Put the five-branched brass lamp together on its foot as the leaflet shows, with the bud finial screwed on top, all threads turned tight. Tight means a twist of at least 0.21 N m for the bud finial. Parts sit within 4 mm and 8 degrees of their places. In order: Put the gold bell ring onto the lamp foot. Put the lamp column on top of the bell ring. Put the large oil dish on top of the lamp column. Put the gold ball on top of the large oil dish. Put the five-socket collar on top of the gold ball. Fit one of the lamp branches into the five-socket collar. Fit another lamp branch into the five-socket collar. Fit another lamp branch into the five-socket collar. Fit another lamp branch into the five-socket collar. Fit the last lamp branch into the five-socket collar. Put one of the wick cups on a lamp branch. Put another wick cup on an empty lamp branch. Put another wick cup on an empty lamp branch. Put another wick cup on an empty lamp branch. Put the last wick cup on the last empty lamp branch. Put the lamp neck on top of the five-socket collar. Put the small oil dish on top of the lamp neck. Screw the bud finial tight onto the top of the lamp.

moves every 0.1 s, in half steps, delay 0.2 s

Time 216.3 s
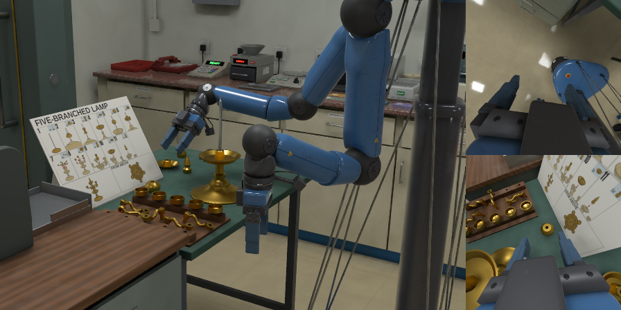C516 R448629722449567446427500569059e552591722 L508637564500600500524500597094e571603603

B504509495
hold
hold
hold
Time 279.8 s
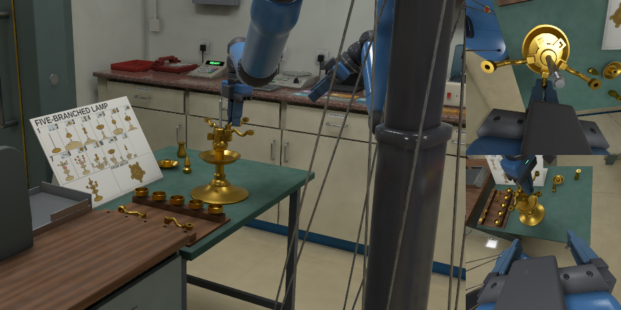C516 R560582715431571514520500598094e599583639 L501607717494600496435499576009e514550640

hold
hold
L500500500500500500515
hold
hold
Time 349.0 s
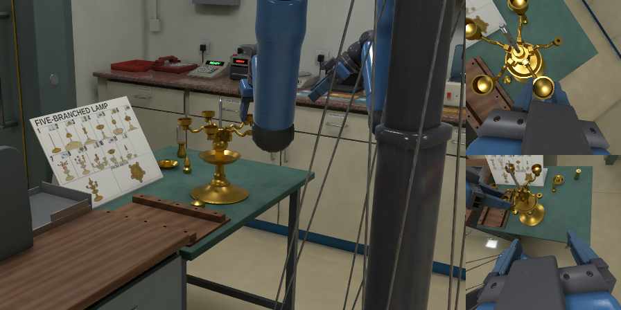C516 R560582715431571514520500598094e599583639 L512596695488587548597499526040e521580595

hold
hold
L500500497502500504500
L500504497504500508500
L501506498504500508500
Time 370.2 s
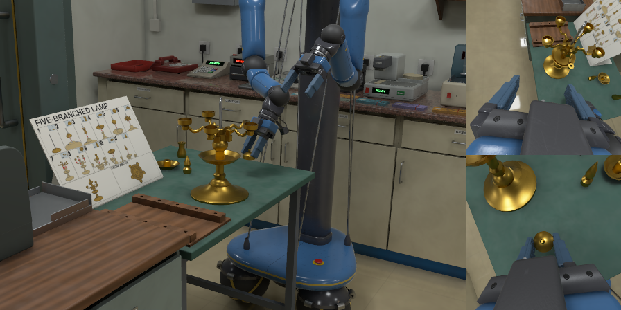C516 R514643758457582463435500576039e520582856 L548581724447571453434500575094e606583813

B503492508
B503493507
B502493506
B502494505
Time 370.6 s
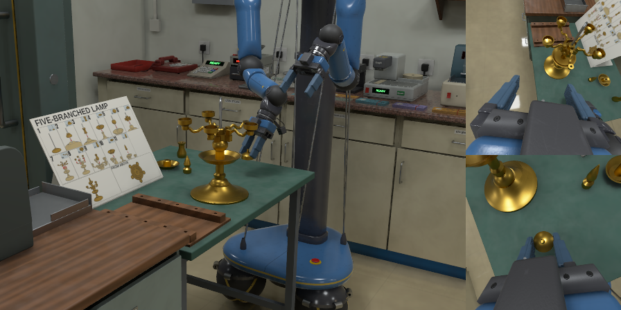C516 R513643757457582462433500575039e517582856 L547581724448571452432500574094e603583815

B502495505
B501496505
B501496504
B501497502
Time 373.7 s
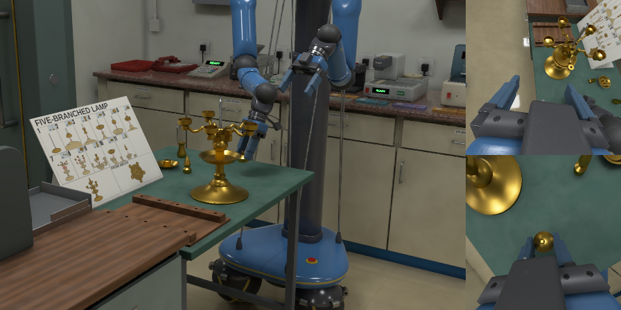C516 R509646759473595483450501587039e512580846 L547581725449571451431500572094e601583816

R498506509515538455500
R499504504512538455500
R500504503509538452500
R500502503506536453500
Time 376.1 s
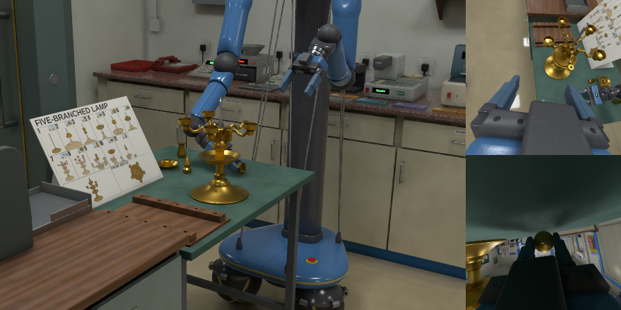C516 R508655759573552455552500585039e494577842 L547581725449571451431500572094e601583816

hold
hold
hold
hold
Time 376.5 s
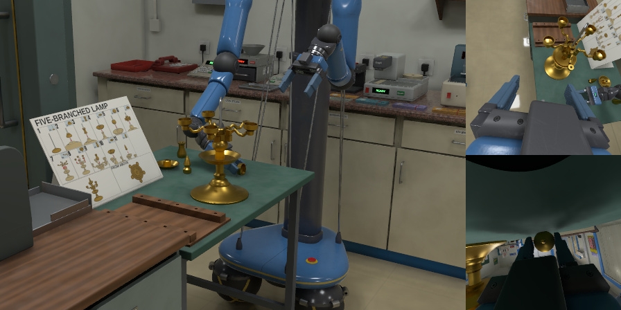C516 R508656759573552455552500585057e494577842 L547581725449571451431500572094e601583816

hold
hold
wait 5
R495496503 L506500502500504500500
R488492508 L510500506500510500500
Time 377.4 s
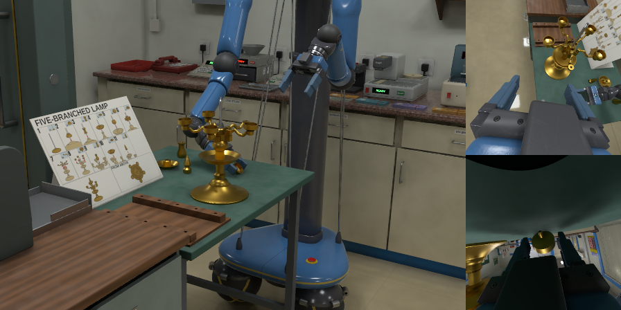C516 R508656759573552455552500585058e494577842 L547581725449571451431500572094e601583816

R479484516 L516498509500518500500
R473480519499498502500 L519498511500526500500
R476480516495490506500 L520500514500532500500
R485482511491480513500 L520500514500536500500
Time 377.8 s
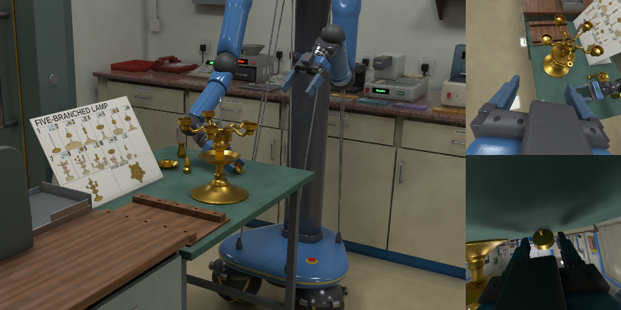C516 R504653761573552455552500585058e494579846 L550581726445571456438500579094e600583816

R495482506486466522500 L519500511500534500500
R505480504483456530500 L521500510500530500500
R506478502480450533500 L518500507500520500500
R509478502480448530500 L513498506500512500500
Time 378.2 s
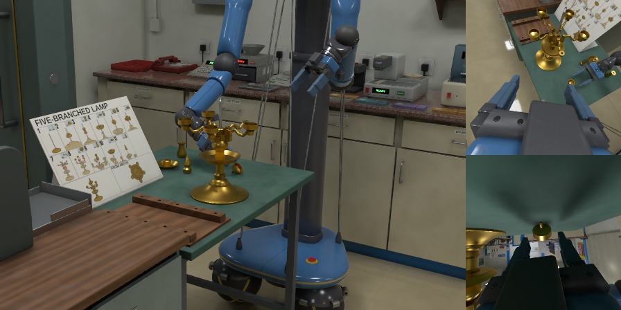C516 R502649763573558465534513593058e494578845 L554581729435571472460500592094e599583812

R507480501480446527500 L508500506
R508480499480446527500
R508482499481446526500 L500500500
R508484499481446526500
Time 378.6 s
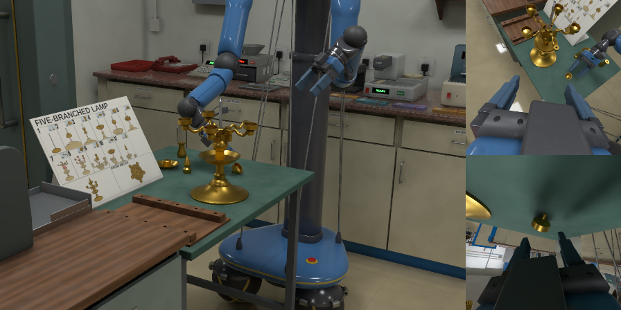C516 R503645764569571483490532594058e495577842 L556581731433570477468500595094e599583811

R508484496482444524500
R510486498483444523500
R507486498485442521500
R507488498485442521500
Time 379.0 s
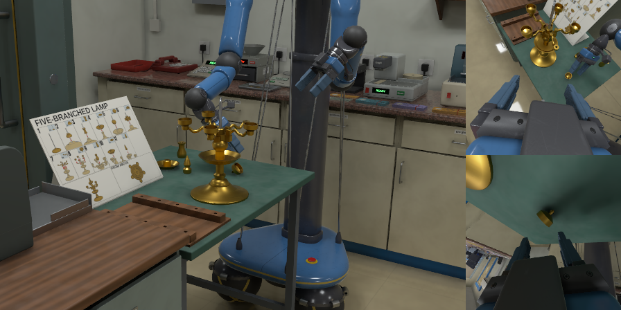C516 R505641763558582499447538576058e497576837 L556581730433571477468500595094e599583811

R508490496486442520500
R508492496487442518500
R507492495489442519500
R507494495489440519500
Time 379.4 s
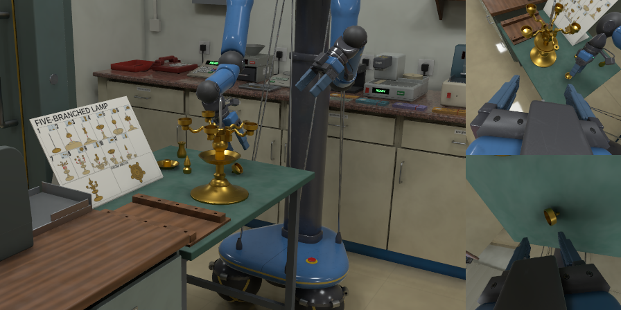C516 R507639763542590511415534540058e500574832 L556581730433571477468500595094e599583811

R505496494492440519500
R505498494493440518500
R508500494496440517500
R508502494496440517500
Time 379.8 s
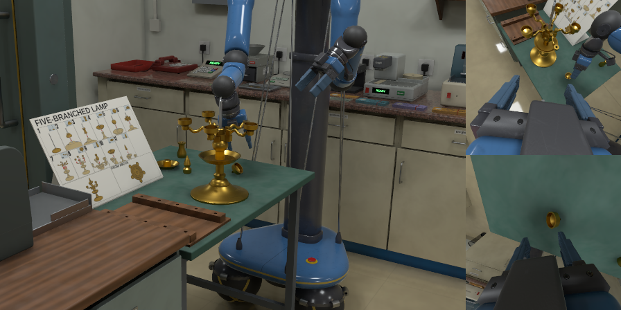C516 R508638761521596519403522495058e505573829 L556581730433571477468500595094e599583811

R506502492499440517500
R504504493500440518500
R504506493500440518500
R505510494503440518500
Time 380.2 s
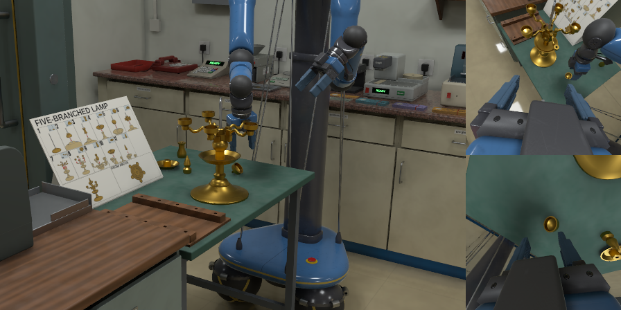C516 R509639760499598522413510451058e510572826 L556581730433571477468500595094e599583811

R502510494506446518500
R500510494505454515500
R500506497504468511500
R498504499502482507500
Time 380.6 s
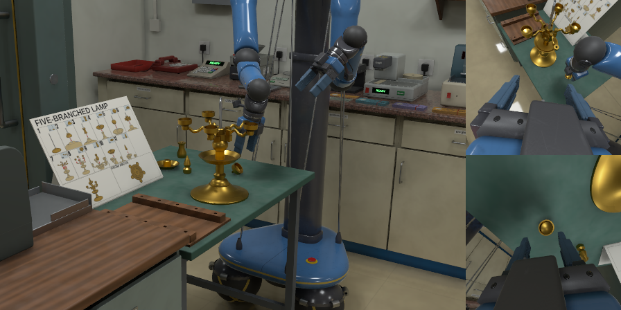C516 R510641758477595519441502419058e515571825 L556581730433571477468500595094e599583811

R500502500500492503500
R500500500
hold
hold
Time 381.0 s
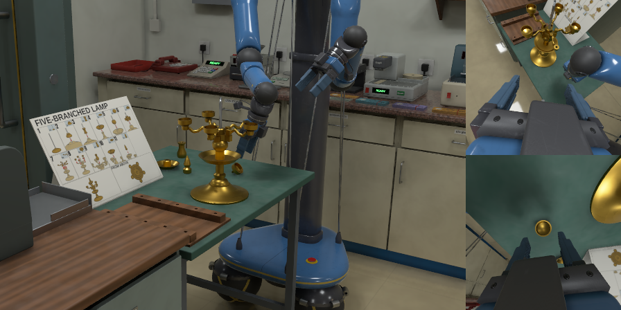C516 R510642758470594517452500412058e516571826 L556581730433571477468500595094e599583811

hold
R499504502
R497512503
R493522505
R490530505
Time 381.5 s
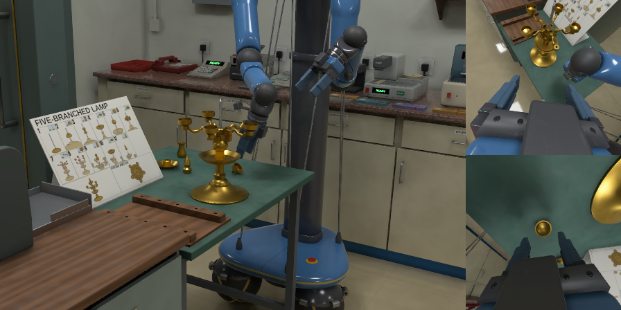C516 R510643758470594517452500413058e516571826 L556581730433571477468500595094e599583811

R488538505
R486542507497502500500
R488540508
R489534509500500500500
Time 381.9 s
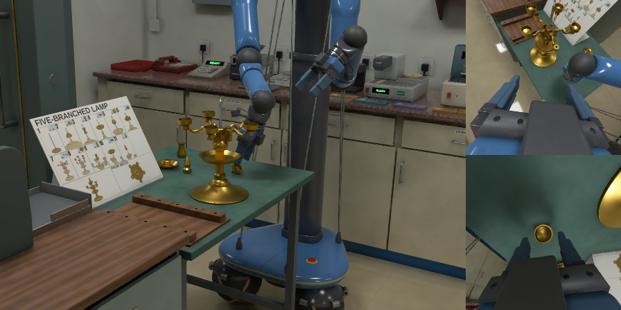C516 R507651759470594517451500413058e515571825 L556581730433571477468500595094e599583811

R493524505
R496514502
R497506500
hold
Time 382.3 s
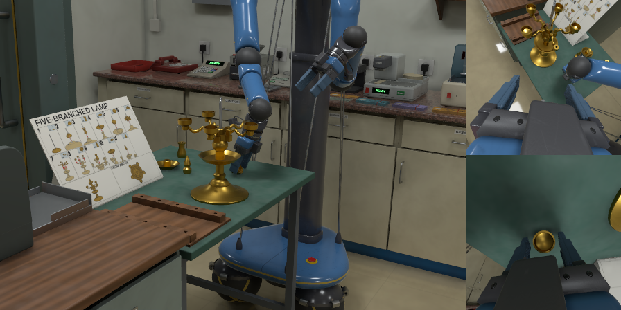C516 R505657761470594517451500413058e514570824 L556581730433571477468500595094e599583811

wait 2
R502500501500500500460
R502500501500500500460
R500500500500500500460
hold
R500498500500500500460
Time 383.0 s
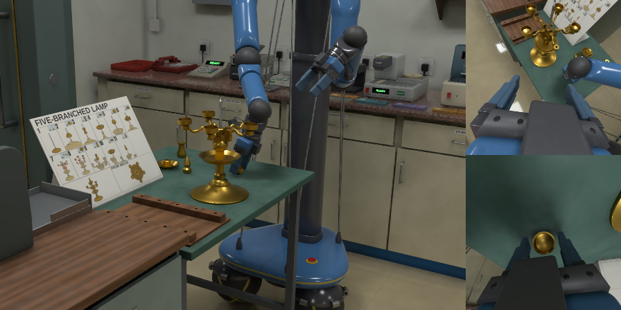C516 R505657761470594517451500413053e514570824 L556581730433571477468500595094e599583811

R500498500500500500490
R502496501500500500490
R503488503500498500490
R502476504500500500500
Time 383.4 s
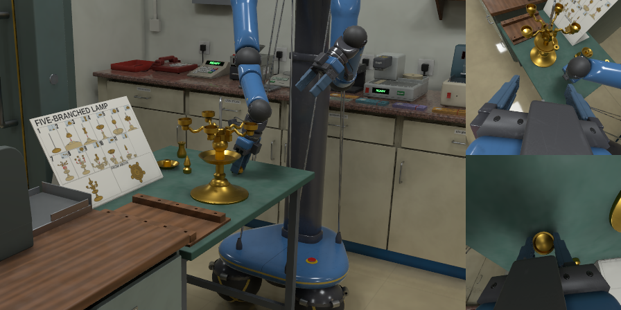C516 R505657761470594517451500413040e514570824 L556581730433571477468500595094e599583811

R500462503498502499500
R502444494497508495500
R505424488493516489500
R507410480490522484500
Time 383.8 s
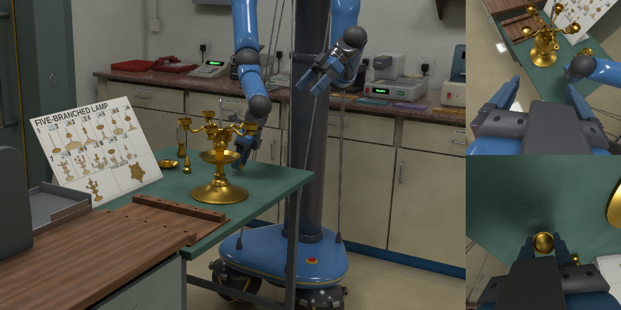C516 R506650761472595516450499413040e513573828 L556581730433571477468500595094e599583811

R506404474489526482500
R506402468489528482500
R507402464486528483500
R508402460483530483500
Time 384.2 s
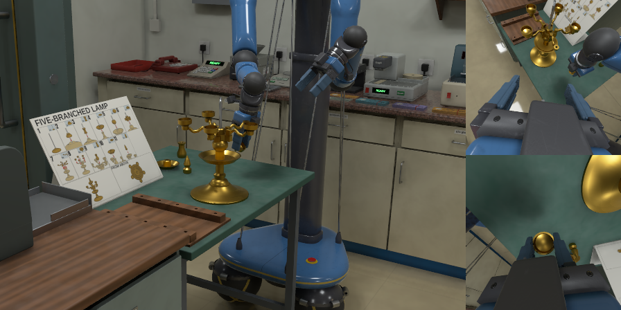C516 R507630756485598511436499423040e511573829 L556581730433571477468500595094e599583811

R506402455480534483500
R507408451476536482500
R508414447473538482500
R507424443472540484500
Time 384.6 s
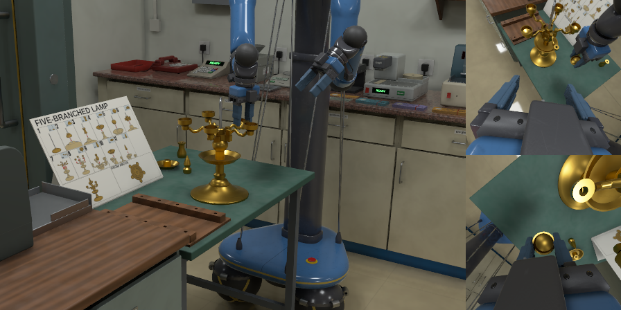C516 R509609747500600499419499441040e509570824 L556581730433571477468500595094e599583811

R506438440469542484500
R505458441466542487500
R503478444465542491500
R500498453468538494500
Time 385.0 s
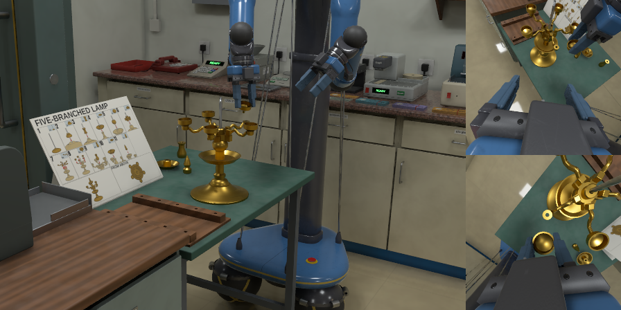C516 R510594734508596475405500469040e508569822 L556581730433571477468500595094e599583811

R500512463473532498500
R501518477480522499500
R499514489487512500500
R498508496494506500500
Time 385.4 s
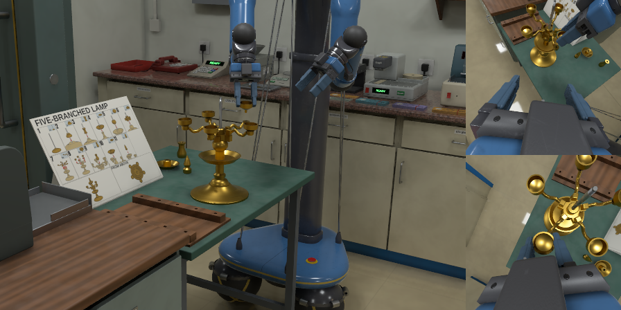C516 R511594724502589454400500495040e509572827 L556581730433571477468500595094e599583811

R500504500
hold
hold
hold
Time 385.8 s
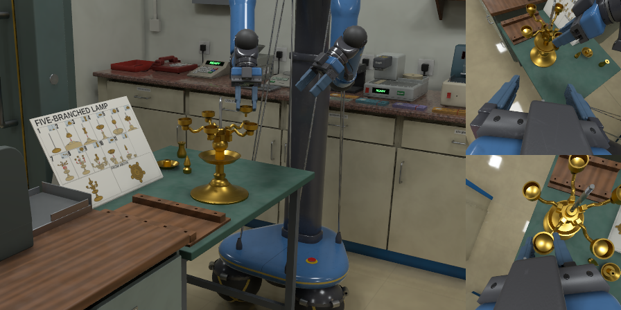C516 R510596724500587450400500500040e509572828 L556581730433571477468500595094e599583811

hold
R502500501499500502500
R502502501497500503500
R503504503496500502500
R503506505496500502500
R502506504497500503500
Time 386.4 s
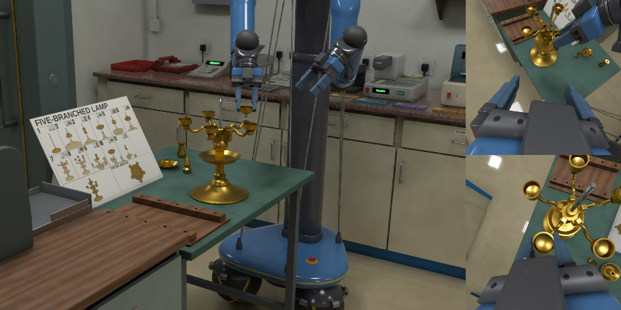C516 R511596724499586449400499500040e510573829 L556581730433571477468500595094e599583811

R500508500
R500508500
R500510500
R500510500
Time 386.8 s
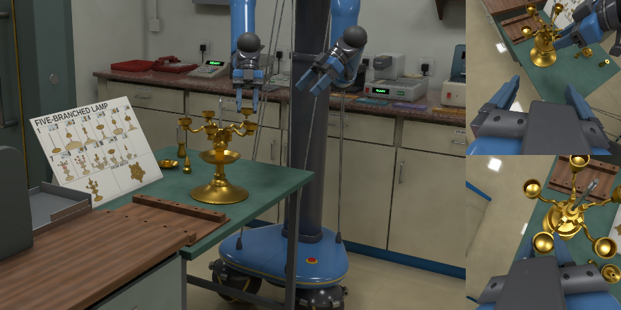C516 R511598724498585448400497500040e510574831 L556581730433571477468500595094e599583811

R500510500
R500508500
R499508502
R499508502
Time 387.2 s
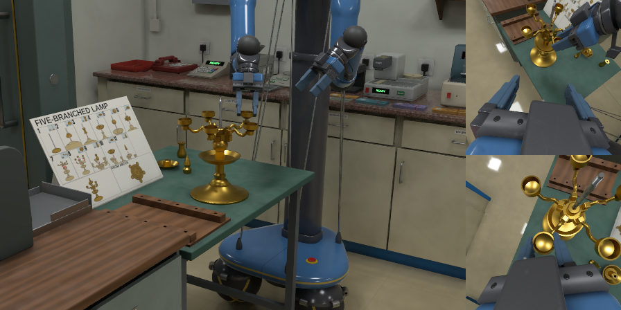C516 R511600724498585448400497500040e510574831 L556581730433571477468500595094e599583811

R500506500
hold
hold
R500500500500500500518
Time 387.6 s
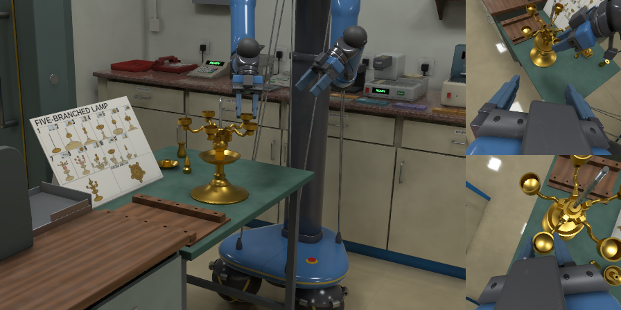C516 R511602724498585448400497500040e510574831 L556581730433571477468500595094e599583811

hold
hold
hold
hold
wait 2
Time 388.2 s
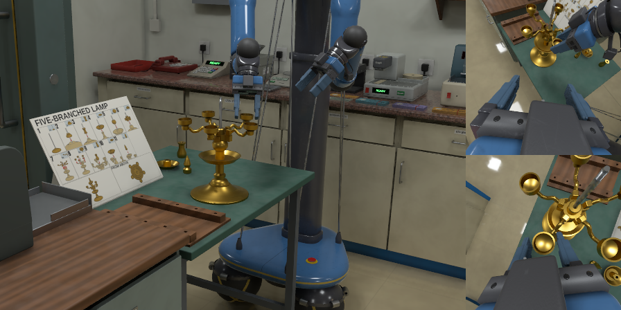C516 R511602724498585448400497500058e510574831 L556581730433571477468500595094e599583811

hold
R500494506
R501486511
R501474517
R500466521
R499468526499504502500
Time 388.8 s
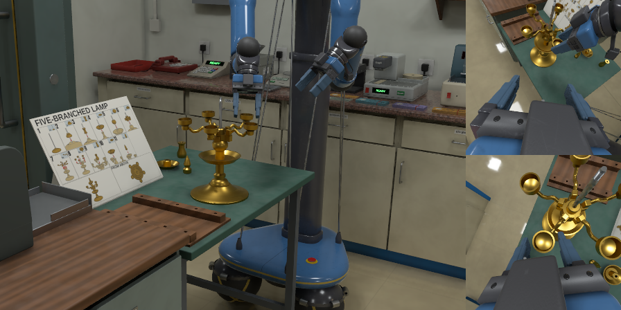C516 R511600725498585448400497500058e510575833 L556581730433571477468500595094e599583811

R498476530497508500503
R492490543497514500500
R488504561497520500500
R482516577494524500500
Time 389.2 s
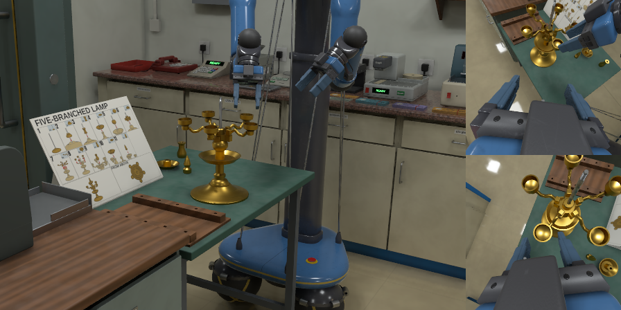C516 R510594732496584446400497504058e510577838 L556581730433571477468500595094e599583811

R477522588494526500500
R474528593494528500500
R472534592494528500500
R471538590494528500500
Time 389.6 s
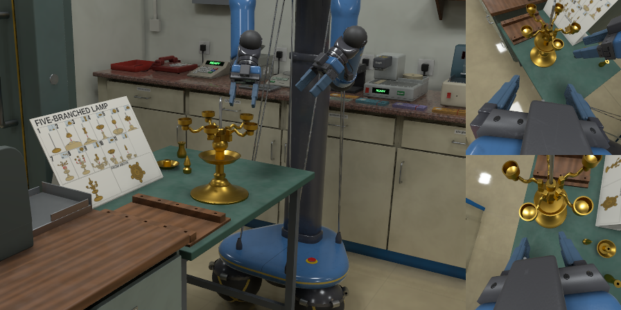C516 R506597749485582445403498523061e510582857 L556581730433571477468500595094e599583811

R469540589495528503500
R467542585495528503500
R464542582493530502500
R461544583495532503500
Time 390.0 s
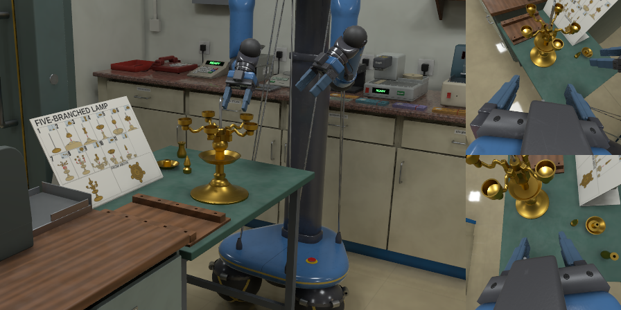C516 R499606769473579446410498543061e508583879 L556581730433571477468500595094e599583811

R461546580495530503500
R459548576495530503500
R456550570495532506500
R454552566495532506500
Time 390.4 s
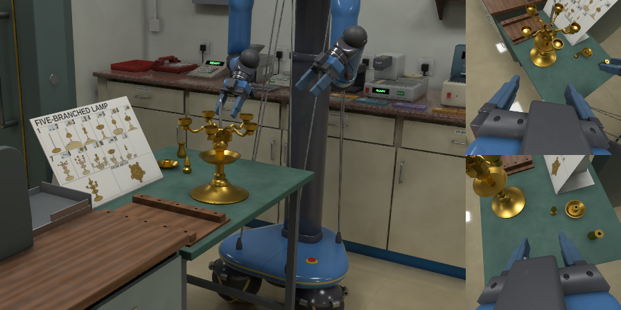C516 R491616787459576450422499563061e506580897 L556581730433571477468500595094e599583811

R454552563496534505500
R451552558496534505500
R450554552495534506500
R448554545496534507500
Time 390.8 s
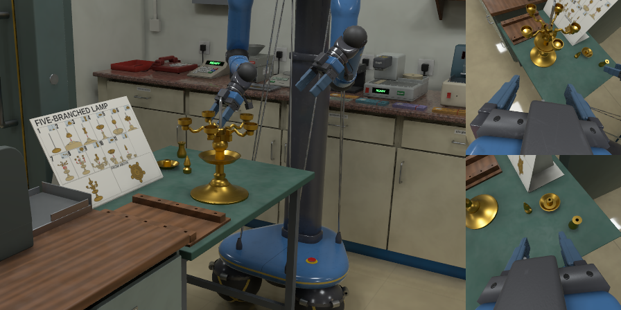C516 R481627801445573460440499580061e506577905 L556581730433571477468500595094e599583811

R449552535496534507500
R454546524498530506500
R461538515498526506500
R474524506497518503500
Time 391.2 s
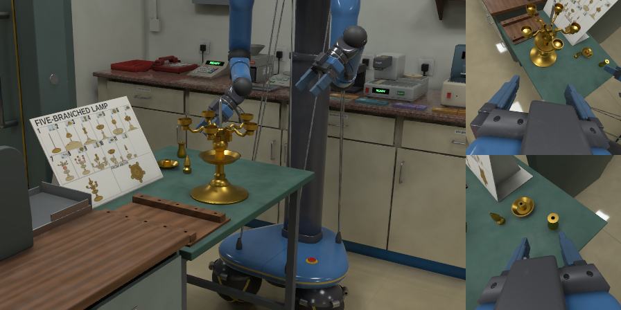C516 R469639810432569473462500593061e509578902 L556581730433571477468501595094e599583811

R485514503499510502500
R493506499
hold
hold
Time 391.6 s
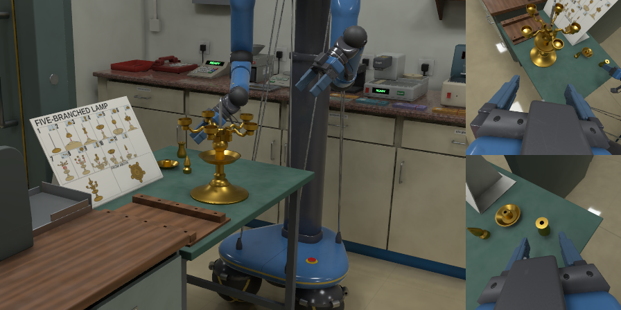C516 R464644811428567480474500596061e510579898 L556581730433571477468500595094e599583811

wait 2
R494504500
R487510497500502500500
R475522492
R467532490
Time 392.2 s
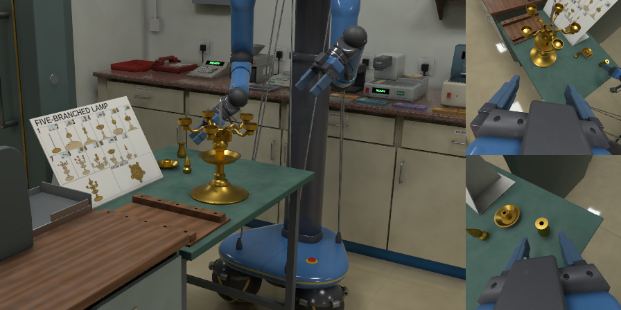C516 R463645811428567480474500596061e511579898 L556581730433571477468500595094e599583811

R461534490
R464534490
R472526492
R483514496
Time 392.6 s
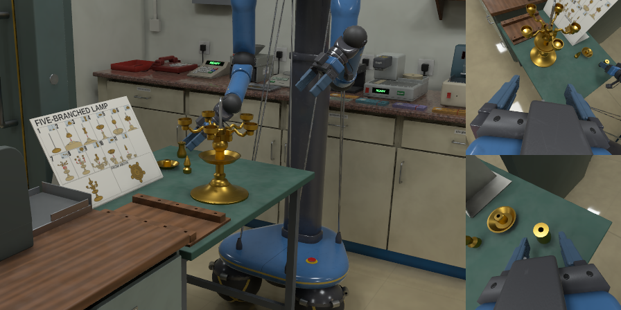C516 R455652809428567481474500597061e514581891 L556581730433571477468500595094e599583811

hold
R500502500
hold
hold
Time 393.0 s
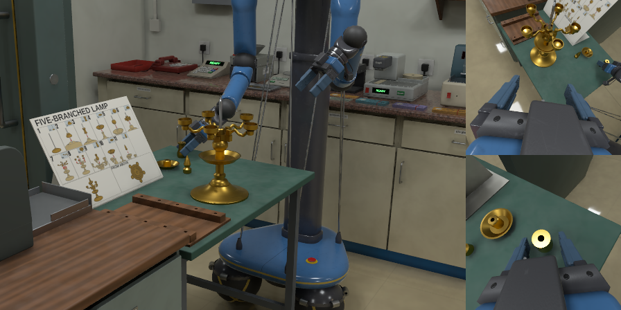C516 R452655808428567481474500597061e514581889 L556581730433571477468500595094e599583811

R500498500501500498460
R500498500501500498460
R500500500500500500460
R500500500500500500460
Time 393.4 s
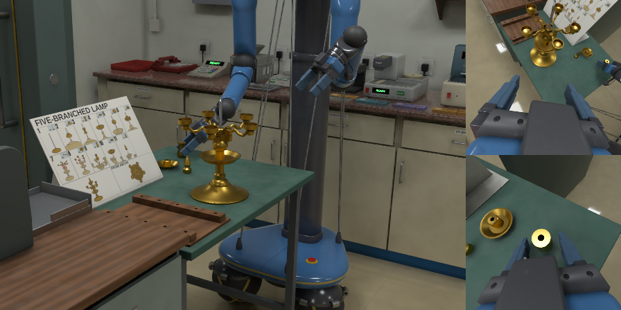C516 R452655808428567481474500597061e514581889 L556581730433571477468500595094e599583811

R500500500500500500460
R500498500500500500490
R500498500500500500490
R502492501500500500490
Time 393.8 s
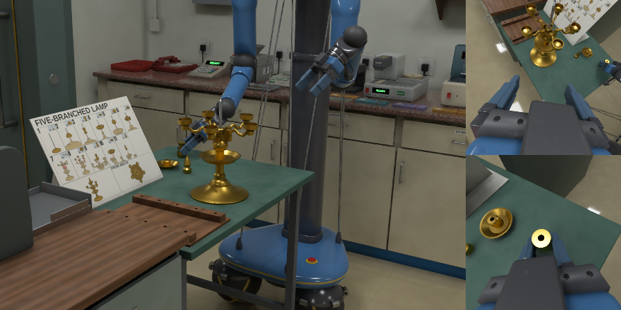C516 R452655808428567481474500597035e514581889 L556581730433571477468500595094e599583811

R503482500
R503470497500496500500
R504458493500494500500
R508444478499490502500
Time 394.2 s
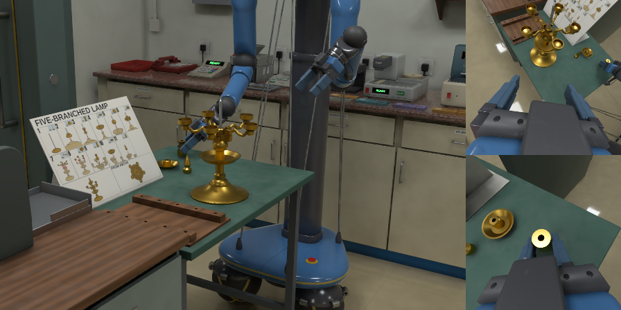C516 R453652808429568480473500596035e514581891 L556581730433571477468500595094e599583811

R514432459499484502500
R519424443500480500500
R523420433500480500500
R525418424499478502500
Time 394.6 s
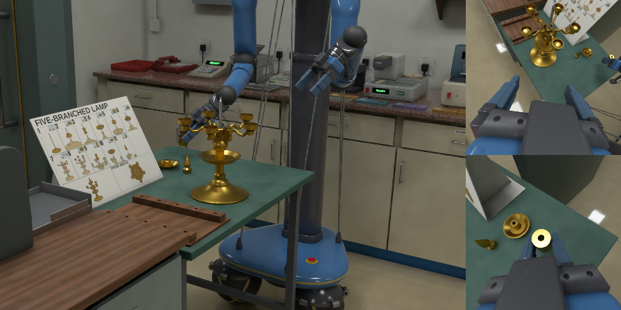C516 R456638800432568472463500593035e514581892 L556581730433571477468501595094e599583811

R525418421499478502500
R526420420500478500500
R527424418500478500500
R529426417500478500500
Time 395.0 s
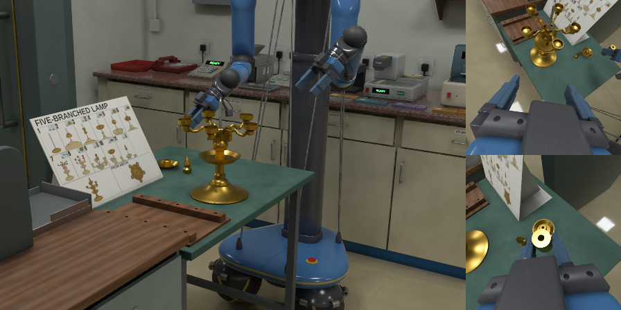C516 R461620783437567462448500585035e511582884 L556581730433571477468500595094e599583811

R530426415499478502500
R531428414499478502500
R531430414500478500500
R531432414500476500500
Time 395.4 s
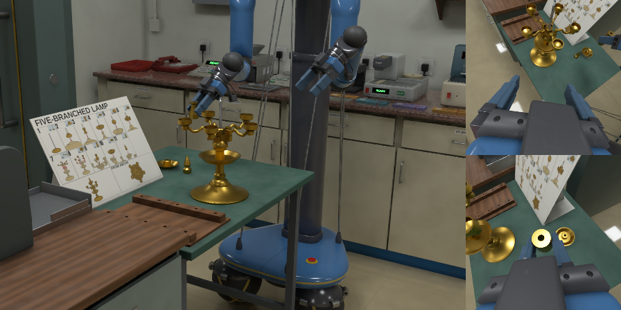C516 R468604764444567452434499575035e509583870 L556581730433571477468500595094e599583811

R533434412500476500500
R533436412498476499500
R532438409498476499500
R534440408499476502500
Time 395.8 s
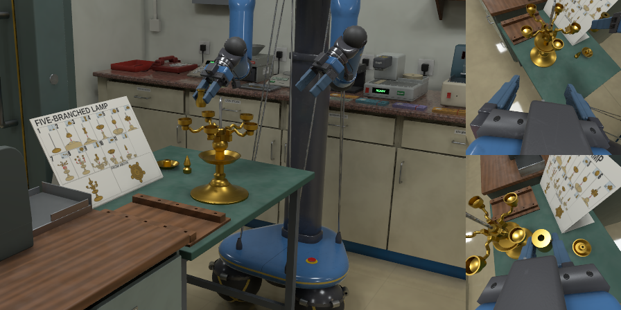C516 R475590745454568443422500562035e507581852 L556581730433571477468500595094e599583811

R536444408499474502500
R536448408500472500500
R534452408498472499500
R533462415498474499500
